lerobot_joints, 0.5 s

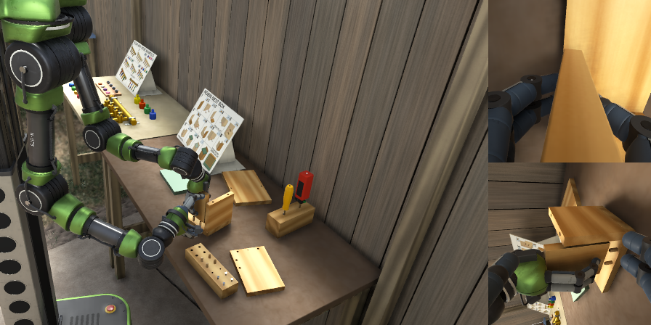R joints 30 -16 92 113 -85 66, 469 -183 1008, 68 66 -32, -14 -32 -94, 96, tips 0 -57 145, 12 56 146, -12 56 147. L joints -41 13 85 -38 -85 -107, 490 -49 928, 0 0 -100, 84 54 0, 12, tips 0 14 144, 12 -14 146, -12 -15 146. Torso joints 759. Base. Camera 257 -1195 1781, 28 83 -48, 96 -26 11
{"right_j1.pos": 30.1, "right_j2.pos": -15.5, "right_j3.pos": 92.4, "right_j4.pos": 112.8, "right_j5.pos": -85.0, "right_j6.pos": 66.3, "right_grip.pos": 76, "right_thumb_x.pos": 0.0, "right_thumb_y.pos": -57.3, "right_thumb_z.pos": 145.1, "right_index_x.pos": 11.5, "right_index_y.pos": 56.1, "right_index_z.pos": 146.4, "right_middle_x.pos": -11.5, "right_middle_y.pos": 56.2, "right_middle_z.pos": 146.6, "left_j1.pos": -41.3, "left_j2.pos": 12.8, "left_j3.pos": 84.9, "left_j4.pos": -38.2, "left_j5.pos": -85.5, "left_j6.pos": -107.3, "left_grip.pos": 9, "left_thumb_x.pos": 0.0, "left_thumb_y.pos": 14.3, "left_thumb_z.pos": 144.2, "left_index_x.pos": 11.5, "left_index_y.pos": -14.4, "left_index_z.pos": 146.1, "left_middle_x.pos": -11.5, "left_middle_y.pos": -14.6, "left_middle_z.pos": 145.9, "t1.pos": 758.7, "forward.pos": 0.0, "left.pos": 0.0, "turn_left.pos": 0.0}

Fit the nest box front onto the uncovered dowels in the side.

{"right_j1.pos": 30.0, "right_j2.pos": -15.5, "right_j3.pos": 92.4, "right_j4.pos": 112.8, "right_j5.pos": -85.0, "right_j6.pos": 66.3, "right_grip.pos": 77, "right_thumb_x.pos": 0.0, "right_thumb_y.pos": -58.0, "right_thumb_z.pos": 145.1, "right_index_x.pos": 11.5, "right_index_y.pos": 56.6, "right_index_z.pos": 146.3, "right_middle_x.pos": -11.5, "right_middle_y.pos": 56.7, "right_middle_z.pos": 146.5, "left_j1.pos": -41.8, "left_j2.pos": 13.2, "left_j3.pos": 82.3, "left_j4.pos": -38.9, "left_j5.pos": -84.1, "left_j6.pos": -105.6, "left_grip.pos": 0, "left_thumb_x.pos": 0.0, "left_thumb_y.pos": -8.9, "left_thumb_z.pos": 133.0, "left_index_x.pos": 11.5, "left_index_y.pos": 7.1, "left_index_z.pos": 136.1, "left_middle_x.pos": -11.5, "left_middle_y.pos": 6.6, "left_middle_z.pos": 136.2, "t1.pos": 758.8, "forward.pos": -0.1, "left.pos": -0.2, "turn_left.pos": 0.0}
